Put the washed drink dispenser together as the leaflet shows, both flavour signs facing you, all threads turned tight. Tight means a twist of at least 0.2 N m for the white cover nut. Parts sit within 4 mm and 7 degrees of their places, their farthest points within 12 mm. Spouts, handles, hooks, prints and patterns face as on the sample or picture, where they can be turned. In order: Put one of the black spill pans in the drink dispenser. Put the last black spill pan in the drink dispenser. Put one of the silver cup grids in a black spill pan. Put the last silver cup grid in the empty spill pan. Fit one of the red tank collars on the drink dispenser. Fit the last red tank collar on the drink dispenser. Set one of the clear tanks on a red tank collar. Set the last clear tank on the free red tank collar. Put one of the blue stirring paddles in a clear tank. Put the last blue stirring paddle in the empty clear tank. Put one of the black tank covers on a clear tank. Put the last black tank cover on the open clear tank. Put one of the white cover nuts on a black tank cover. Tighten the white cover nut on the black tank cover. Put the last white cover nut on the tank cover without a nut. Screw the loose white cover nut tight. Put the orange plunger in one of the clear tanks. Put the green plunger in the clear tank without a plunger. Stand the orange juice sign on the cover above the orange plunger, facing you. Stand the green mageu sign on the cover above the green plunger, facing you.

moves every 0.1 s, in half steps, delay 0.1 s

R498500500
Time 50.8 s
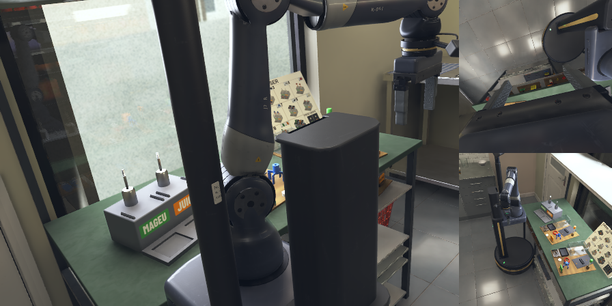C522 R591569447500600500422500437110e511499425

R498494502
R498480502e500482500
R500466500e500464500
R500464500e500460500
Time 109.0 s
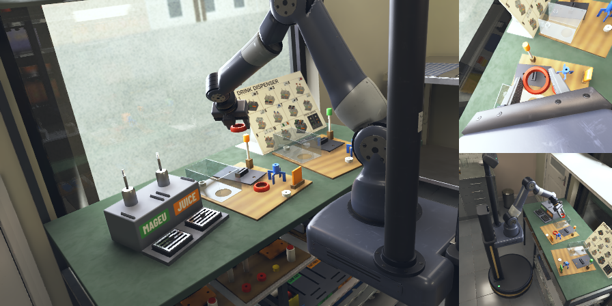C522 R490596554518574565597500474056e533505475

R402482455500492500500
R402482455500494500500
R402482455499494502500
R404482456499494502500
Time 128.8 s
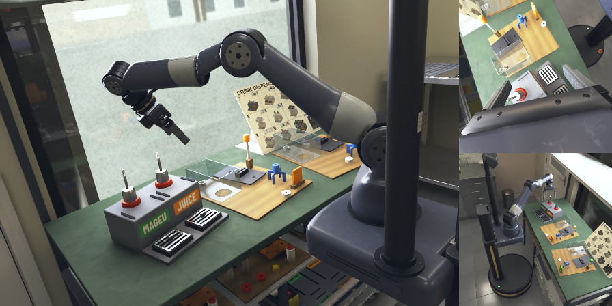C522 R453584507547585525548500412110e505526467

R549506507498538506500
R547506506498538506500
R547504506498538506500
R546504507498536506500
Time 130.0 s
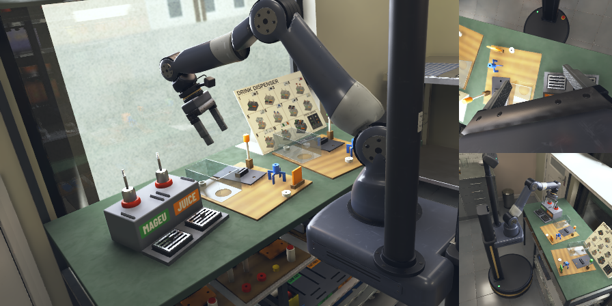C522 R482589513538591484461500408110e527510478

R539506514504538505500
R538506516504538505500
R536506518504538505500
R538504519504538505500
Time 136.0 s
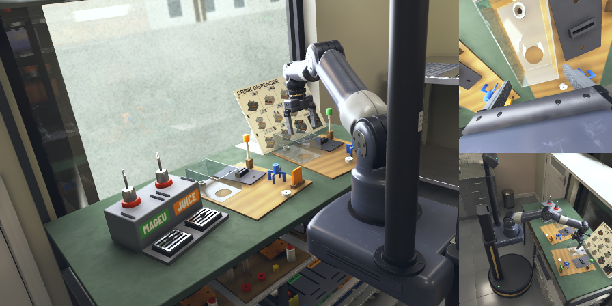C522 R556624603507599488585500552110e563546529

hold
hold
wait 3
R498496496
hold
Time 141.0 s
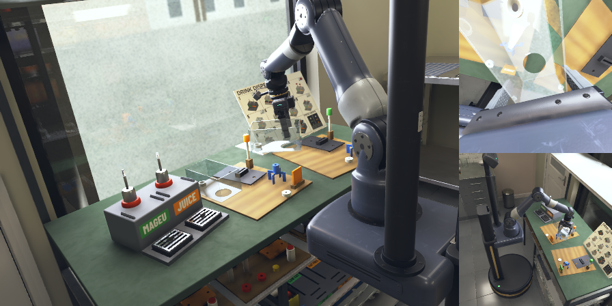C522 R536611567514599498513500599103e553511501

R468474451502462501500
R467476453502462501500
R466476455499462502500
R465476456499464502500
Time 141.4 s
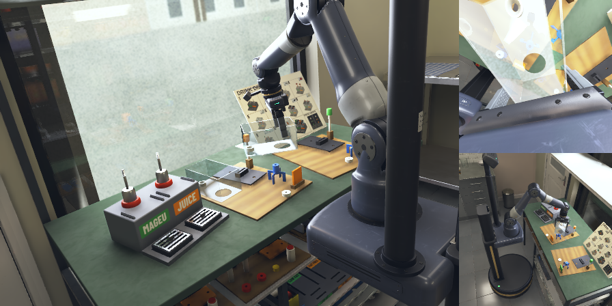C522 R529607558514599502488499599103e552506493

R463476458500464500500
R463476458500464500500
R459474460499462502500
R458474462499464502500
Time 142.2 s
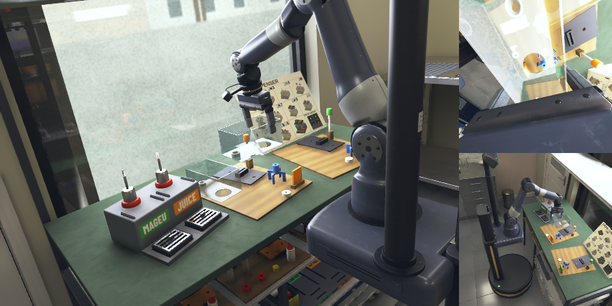C522 R510597541511599510434500575103e550499477

R452476472500464500500
R452476474500464500500
R451476476499462502500
R448476477499462502500
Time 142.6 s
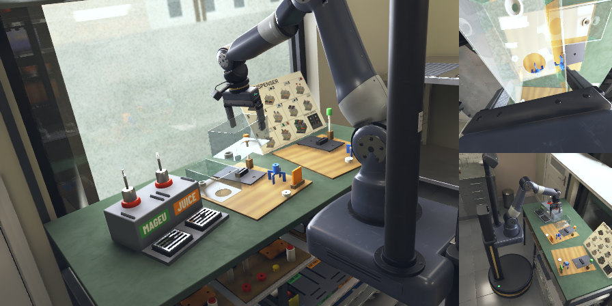C522 R501592536508599512417500556103e548498474

R447476478500462500500
R446476480500464500500
R444476483499464502500
R443476485499462502500
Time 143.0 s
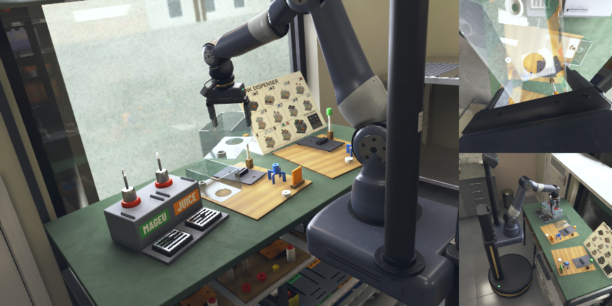C522 R487587531504599514404500527103e544499472

R442478489500462500500
R439478490500462500500
R438476491499464502500
R440476493499464502500
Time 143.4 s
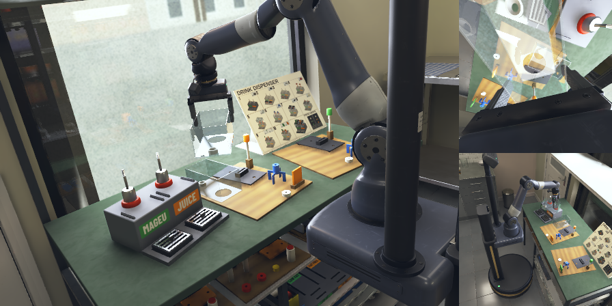C522 R473582529500599515400500499103e538502473

R437476493499462502500
R437476493500462500500
R437476493500462500500
R437478493500464500500
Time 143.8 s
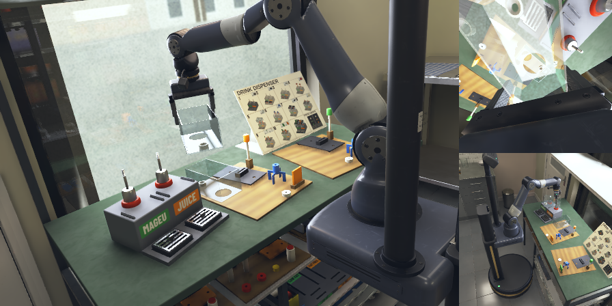C522 R459577528496599514405501470103e531506474

R439480494499464502500
R439480494499462502500
R437482493500462500500
R437488493500462500500
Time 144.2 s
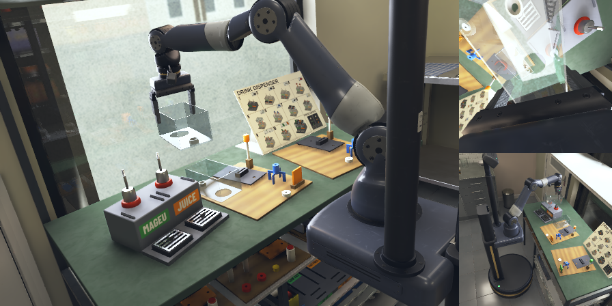C522 R445573527493599512417501445103e521514477

R438494491499464502500
R441502494499464502500
R447520493500468500500
R458538493500474500500
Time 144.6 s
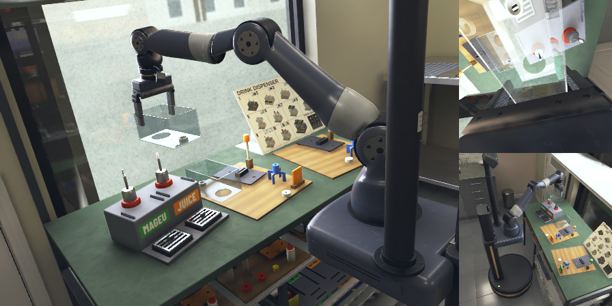C522 R433574526490599510432500426103e513522479

R478538497502486501500
R496528499
R506514499
R506508499
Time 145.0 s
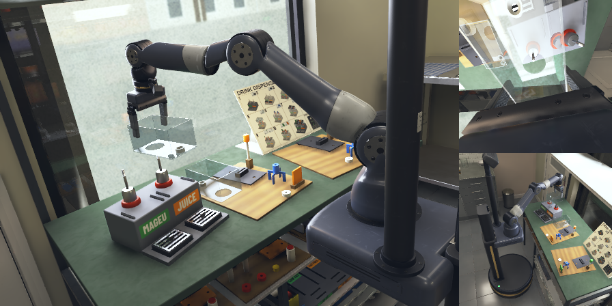C522 R428582525489599510439501421103e509528480

R503502499498500499500
hold
R504496501
hold
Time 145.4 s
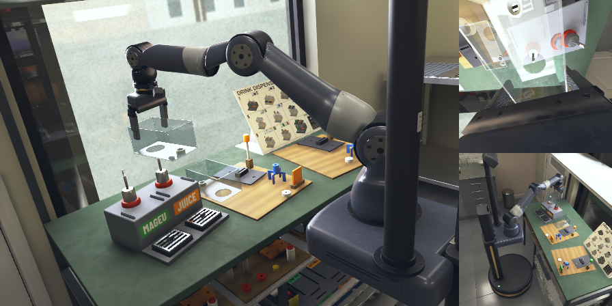C522 R428583525489599509439501421103e509529480

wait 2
R506498499
R507498500
hold
R504496501
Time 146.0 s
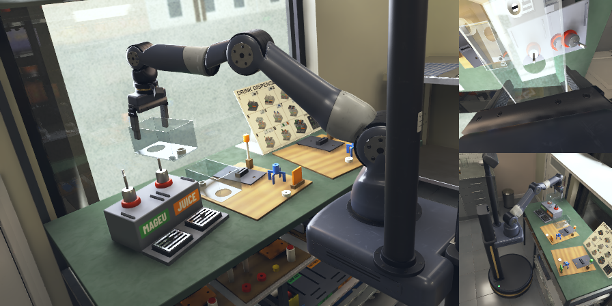C522 R428583525489599509439501421103e509528480

hold
hold
R503514499
R503536499
R503554499
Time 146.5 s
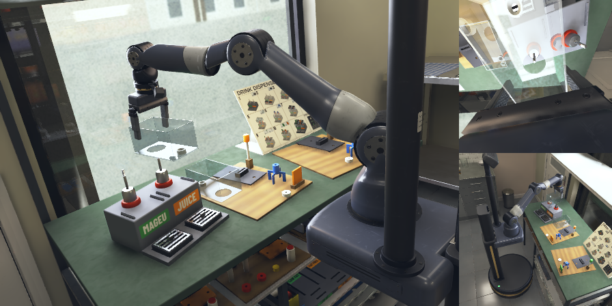C522 R428584526489599509439501421103e509528480

R503562499
R504568498
R504568498
R504560498
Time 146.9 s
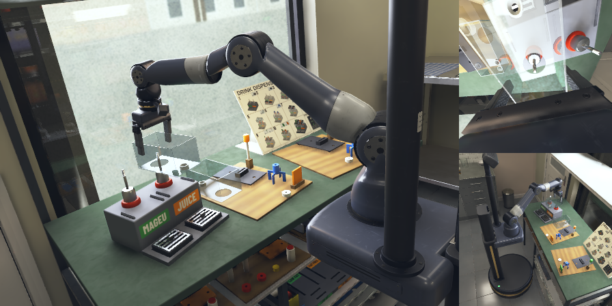C522 R428600526489599509439501421103e508530481

R503548499
R504534501
R504524501
R506518499
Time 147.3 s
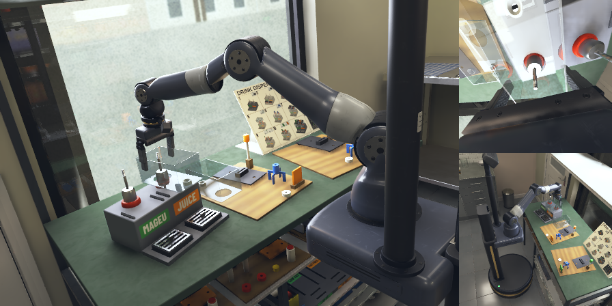C522 R428610526489599509439501421103e507532482

R504518498
R503518499
R503528499
R503530499498500499500
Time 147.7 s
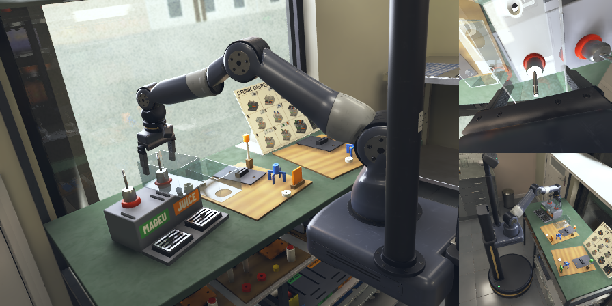C522 R428613526489599509439500421103e506533482

R504526498
R504526498
hold
hold
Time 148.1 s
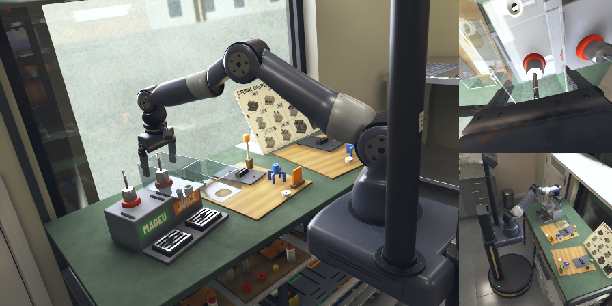C522 R428614526488599509439500421103e506533482

R504520498
R504512498
R504504498
R504498498498498499510
hold
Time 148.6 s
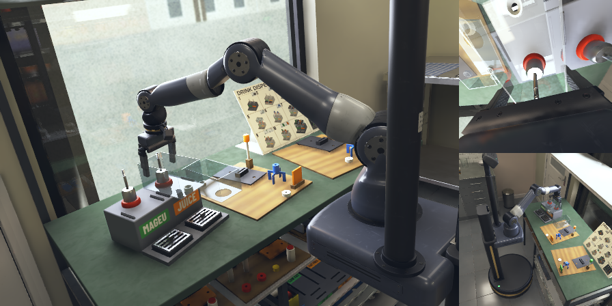C522 R428614526488599509439500421103e506533482

hold
hold
R504494501
R504478501
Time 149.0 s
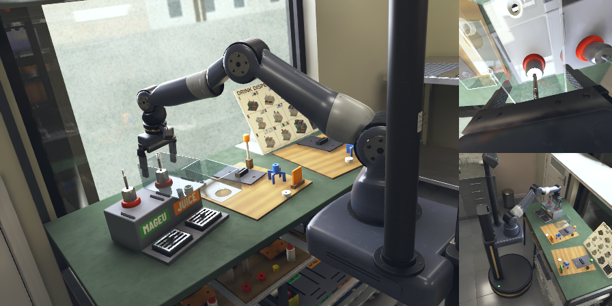C522 R428614525488599508440500420110e506533482

R503460499
R504444501
R512436503499502497500
R539436514496504492500
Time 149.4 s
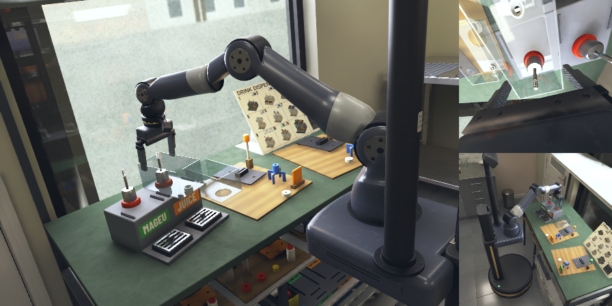C522 R429605526489599508440500420110e508530481

R568442528489506488500
R590456538485508483500
R602472543483508479500
R604490542481508478500
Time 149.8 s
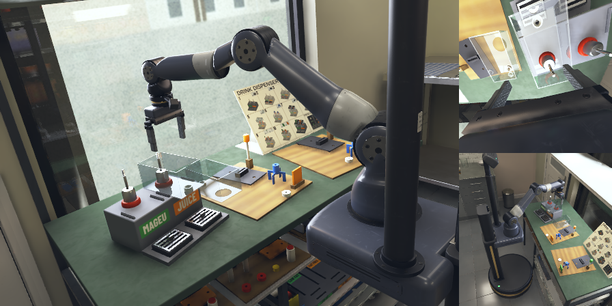C522 R441594531497600502436500423110e513526485

R605502541482510480500
R602526539484510481500
R592550536484508481500
R568576528487506487500
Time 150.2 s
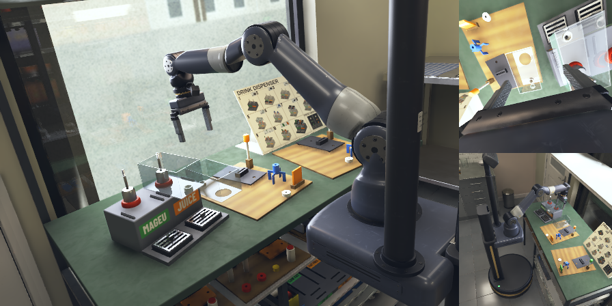C522 R465597541513598487431500428110e520527495

R549592517491504492500
R529592508496502495500
R517584504498500496500
R506560502
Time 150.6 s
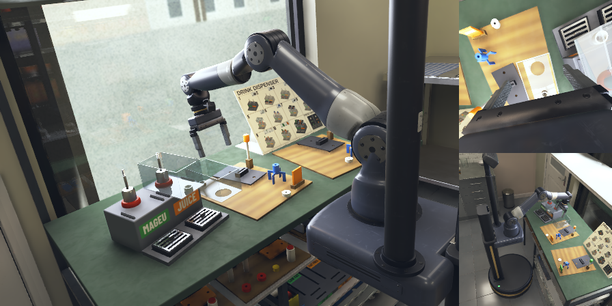C522 R474616544519596480429500430110e519534500

R503536499
R501518498
R503508499
R503504499
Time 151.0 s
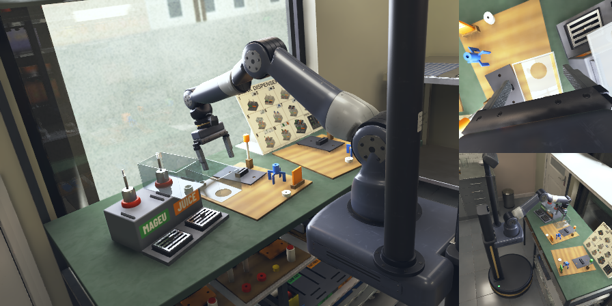C522 R474624544520596480429500430110e518536501

hold
hold
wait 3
R500498500
hold
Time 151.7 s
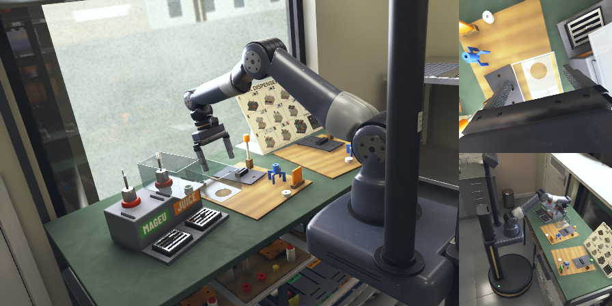C522 R474624545519596480429500430110e518536501

R501498498
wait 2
R503514499
R503528499
R503540499
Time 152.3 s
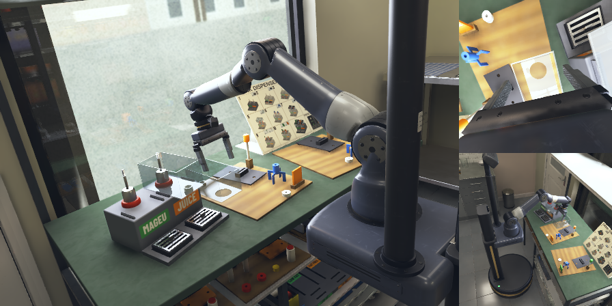C522 R474626544519596480429500430110e517537502

R503542499
R503542499
R501536498
R501524498
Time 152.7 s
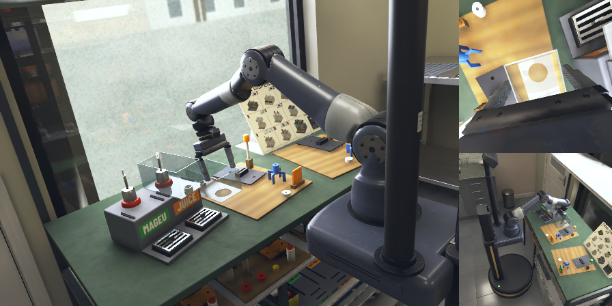C522 R474634544520596480429500430110e516541503

R501512498
R502504501
hold
R503498499
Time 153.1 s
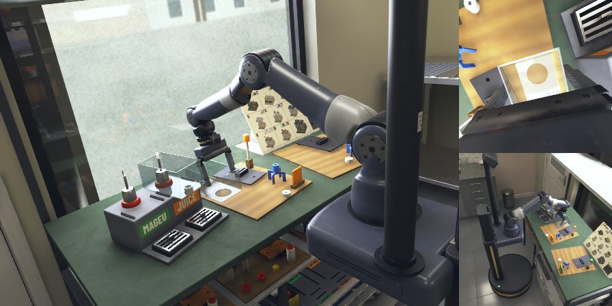C522 R474638545519596480429500430110e515543504

R503498499500500500460
R503498499500500500460
R501498498500500500460
R501498498500500500490
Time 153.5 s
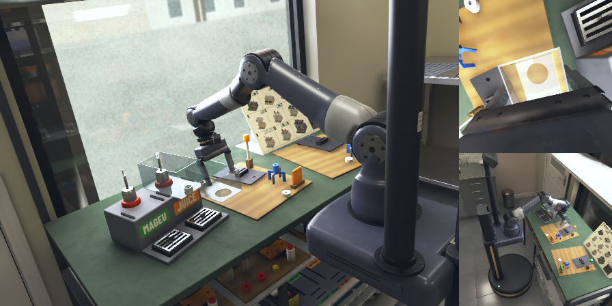C522 R474638545520596480429500430103e515543504

R501498498500500500490
R503498499500500500490
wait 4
R501480498
R501458498
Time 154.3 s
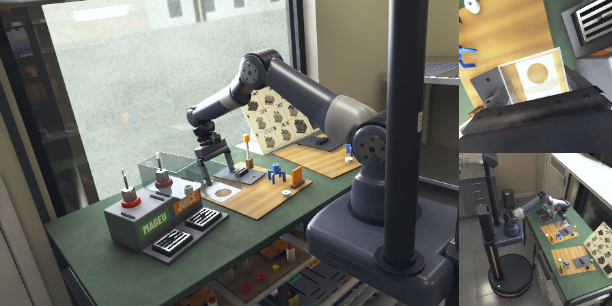C522 R474638544520596480429500430103e516542503

R500428500
R502406501
R502392501
R503388499
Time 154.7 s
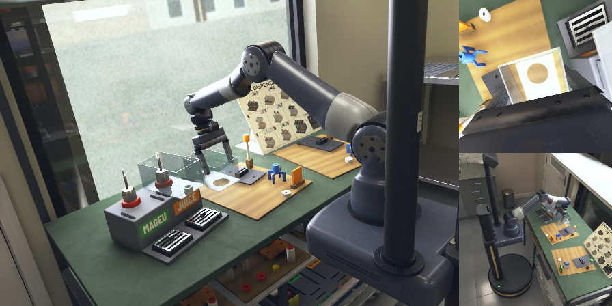C522 R474622544520596480429500430103e519534500

R499388497502496501500
R495390494502490501500
R488402489500478500500
R483412486500470500500
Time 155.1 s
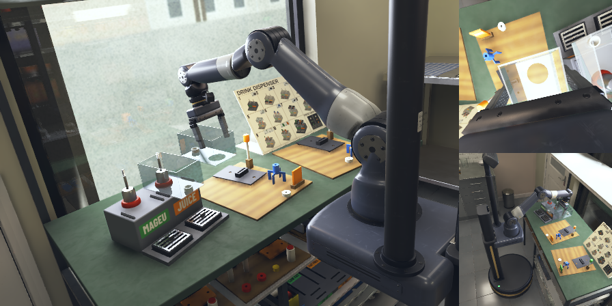C522 R473599544520596482433500426103e521528496

R480428484500466500500
R480446484500464500500
R477460484500462500500
R477466484499462502500
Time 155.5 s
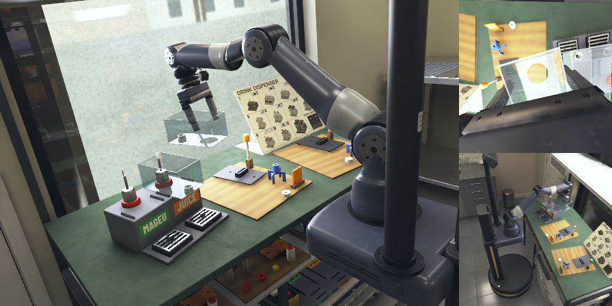C522 R468585540525596488455500411103e517528493

R478472483501464503500
R478478483502464501500
R478480483502464501500
R478482483500464500500
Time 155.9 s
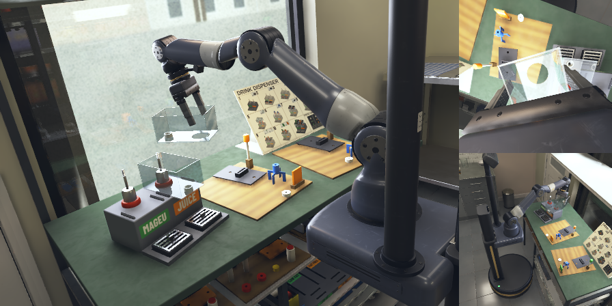C522 R464580537527596494478500403103e515528490

R478484483500464500500
R477488484500462500500
R478490483499462502500
R478490483501462503500
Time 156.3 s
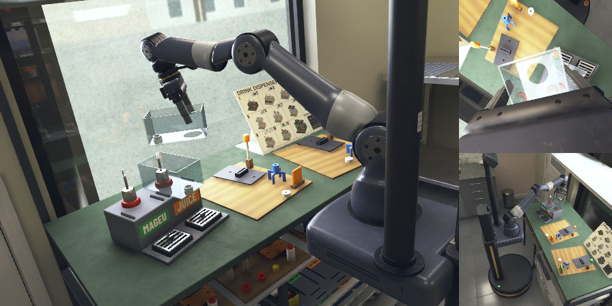C522 R457577533528596503509500400103e511529486

R477490484501464503500
R475492483500464500500
R475496483500464500500
R476496481502462501500
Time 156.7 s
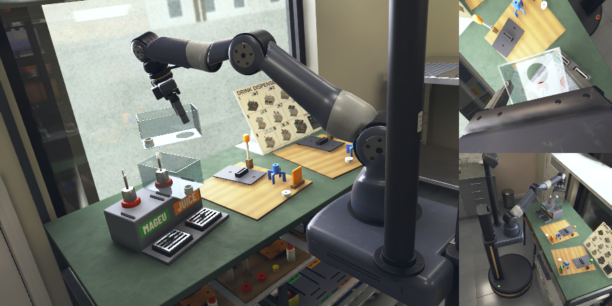C522 R452576530526596510537500407103e509529482

R478494483501462503500
R478494483499464502500
R475494483499464502500
R475494483500462500500
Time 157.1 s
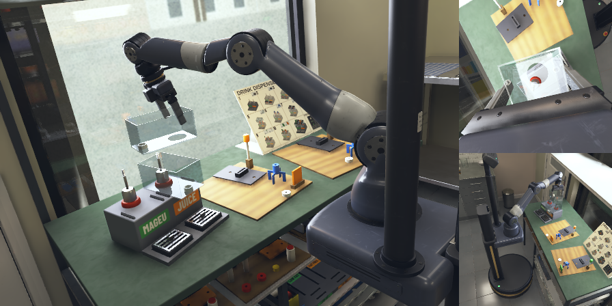C522 R446576526522596517561500421103e508528478

R476494481500462500500
R476496481499464502500
R475496483499464502500
R476494481500462500500
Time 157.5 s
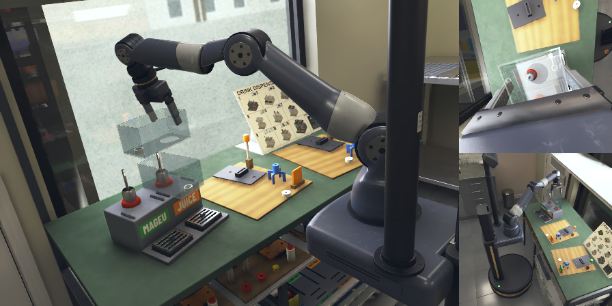C522 R441575523517596522579500438103e507527475

R475494480502462501500
R476494481499464502500
R476496481499464502500
R475496483499462502500
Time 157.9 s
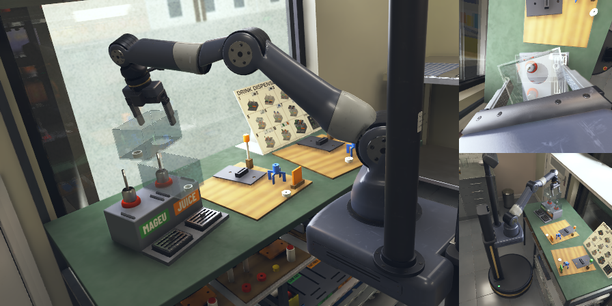C522 R435575519510596526593500463103e507526472

R475494480500462500500
R475494480500464500500
R476496479499464502500
R476496481499464502500
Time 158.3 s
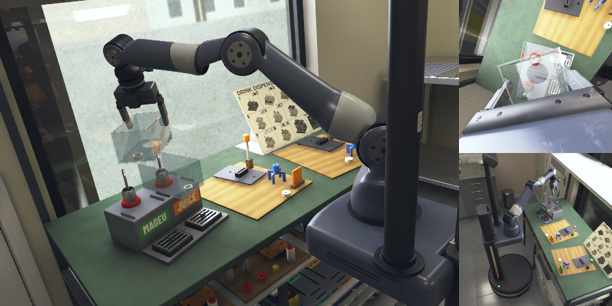C522 R428574514502596528600500494103e506526469

R476496481500462500500
R475496480500462500500
R476496479499464502500
R476496479499464502500
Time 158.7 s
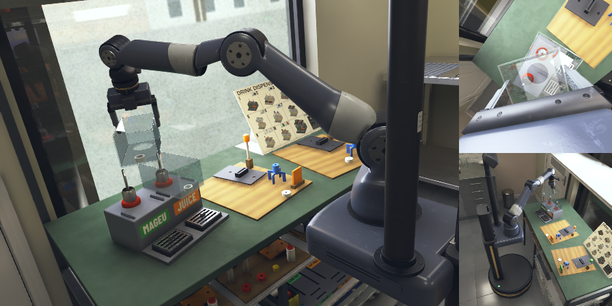C522 R422574510494596528598500522103e505526468

R478498480500462500500
R475500480500462500500
R476500479499464502500
R476500479499464502500
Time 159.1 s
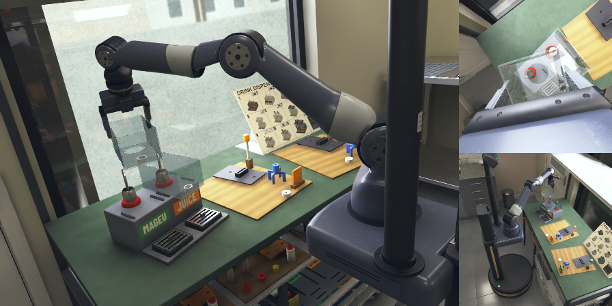C522 R416574506487596525589500545103e504527467

R477500477500464500500
R478504480500462500500
R478512480500464500500
R481518482498468499500
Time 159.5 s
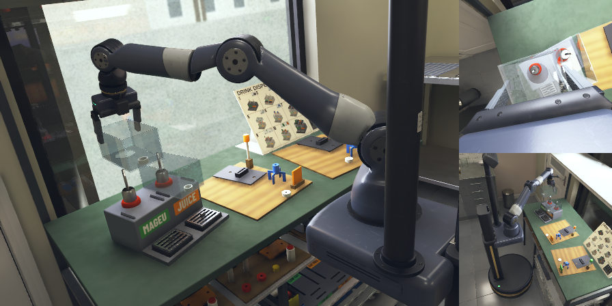C522 R410575502481596521573500568103e502529466

R489522488498480499500
R499522494499492502500
R504516498
R506506499
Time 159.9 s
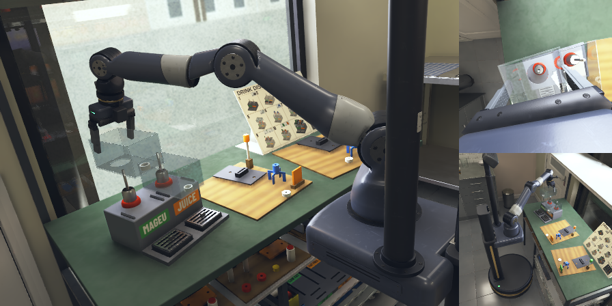C522 R407581499477596517561500579103e501530466

hold
hold
hold
hold
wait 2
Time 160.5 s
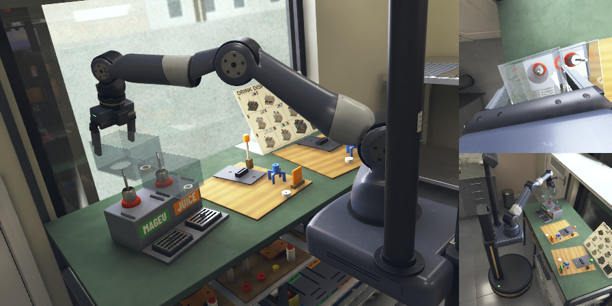C522 R407582499477596517561500579103e502530466

hold
R506514499
R506534499
R504552501499500497500
R504562501
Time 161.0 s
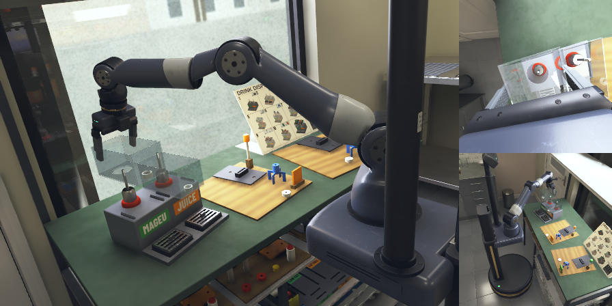C522 R407589499478596517561500579103e501531466

R503568499
R506566499
R506560499
R504546501
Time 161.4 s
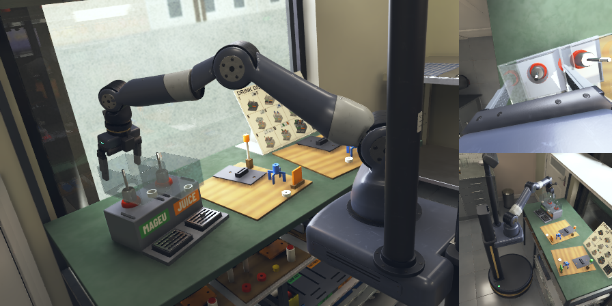C522 R407604499478596517561500579103e500533467

R503532499
R504524498
R504520498
R503518499
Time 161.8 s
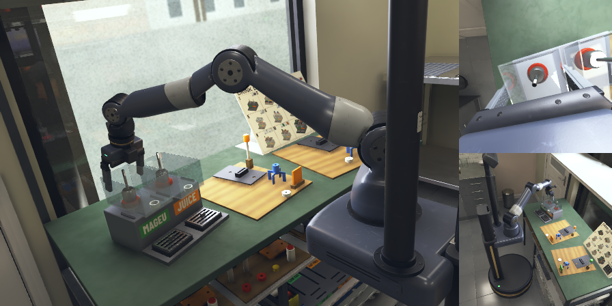C522 R407611499478596517561500579103e499535467

R504518501
R504524501
R504530501
R504528498
